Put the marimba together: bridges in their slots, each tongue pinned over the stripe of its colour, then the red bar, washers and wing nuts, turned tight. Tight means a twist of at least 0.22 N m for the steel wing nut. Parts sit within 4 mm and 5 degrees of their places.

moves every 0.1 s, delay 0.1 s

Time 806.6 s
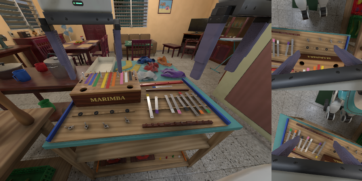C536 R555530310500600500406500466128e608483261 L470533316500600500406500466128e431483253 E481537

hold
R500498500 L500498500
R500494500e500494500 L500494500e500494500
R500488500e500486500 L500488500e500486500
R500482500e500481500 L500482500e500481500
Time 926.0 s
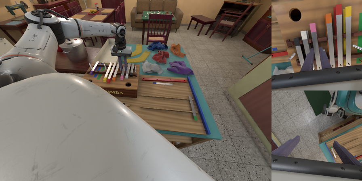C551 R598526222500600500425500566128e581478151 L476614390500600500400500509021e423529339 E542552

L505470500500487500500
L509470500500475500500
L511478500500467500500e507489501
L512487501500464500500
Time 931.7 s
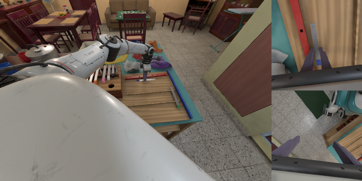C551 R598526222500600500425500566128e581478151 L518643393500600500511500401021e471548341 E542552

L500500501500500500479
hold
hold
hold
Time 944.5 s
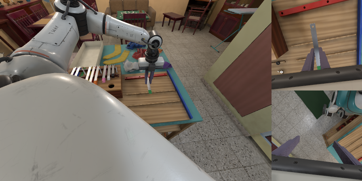C551 R598526222500600500425500566128e581478151 L517610354501600500600499508017e447522344 E542552

L448479509
L448482509
L446486510
L445490510499499501500
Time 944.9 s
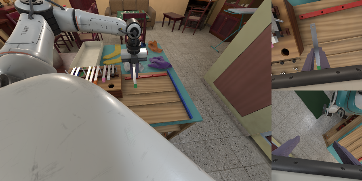C551 R598525222500600500425500566128e581478151 L494601358501600501600499509017e424521339 E542552

L445495509
L445498510
L445499510
L444500510500499501500
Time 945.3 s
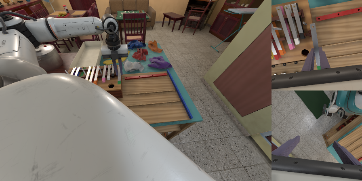C551 R598525222500600500425500566128e581478151 L470599362501600500600499510017e404529329 E542552

L444500510
L445500510
L445500510e481520475
L444500510500499501500e485520477
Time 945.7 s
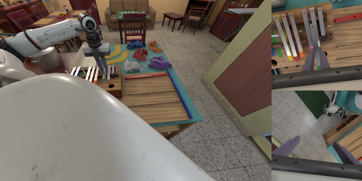C551 R598525222500600500425500566128e581478151 L445599366501600500599499510017e391539316 E542552

L444500510e488518479
L445500510e490514481
L445500510e492506485
L445500510500499501500e493501487
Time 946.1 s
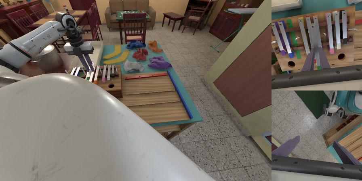C551 R598526222500600500425500566128e581478151 L421599370501600500599499511017e386547306 E542552

L447505510e494499489
L451512509501499501500e495499491
L467519506e497502494
L488523503e499503497
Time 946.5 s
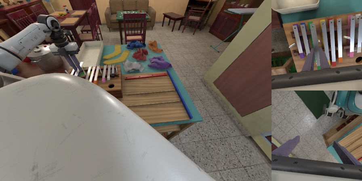C551 R598526222500600500425500566128e581478151 L399603373501600500599499513017e383548301 E542552

L499517502e500502499
L501507501
hold
hold
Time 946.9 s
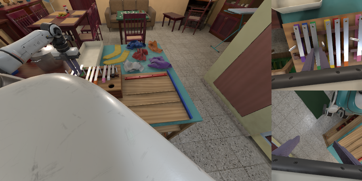C551 R598526222500600500425500566128e581478151 L398609374500600500599500513017e383549300 E542552

L500501501
L500503502
L500506502
L500507501
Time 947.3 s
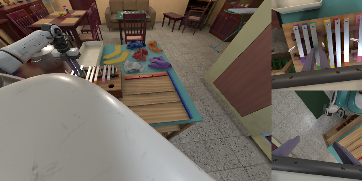C551 R598526222500600500425500566128e581478151 L398610374500600500599500513017e383549300 E542552

L500508500
L500508500
L500505499
hold
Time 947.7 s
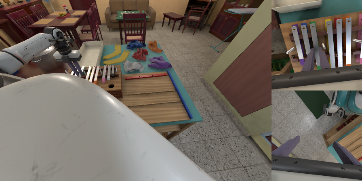C551 R598526222500600500425500566128e581478151 L398613374500600500599500513017e383549300 E542552

L500500500
hold
L500500500500500500510
L500500500500500500505
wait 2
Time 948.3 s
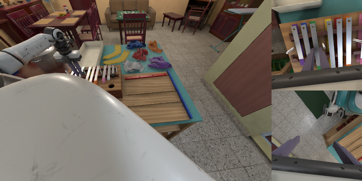C551 R598526222500600500425500566128e581478151 L398613374500600500599500513021e383549300 E542552

hold
hold
hold
hold
L500489500
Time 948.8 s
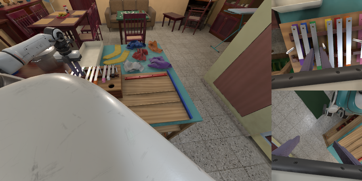C551 R598526222500600500425500566128e581478151 L398613374500600500599500513022e383549300 E542552

L501477501500502500518
L507466501500508499500e502498505
L514461502500513498500e504497509
L526468506501516498500e506493514
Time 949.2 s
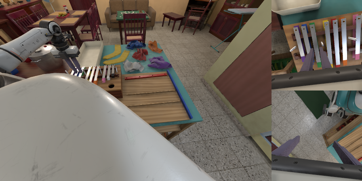C551 R598526222500600500425500566128e581478151 L399604374501600501600499507022e383548301 E542552

L539480509501518498500e508490517
L547490511500517498500e511488521
L552496512501516497500e512487521
L553499511501516497500e513487520
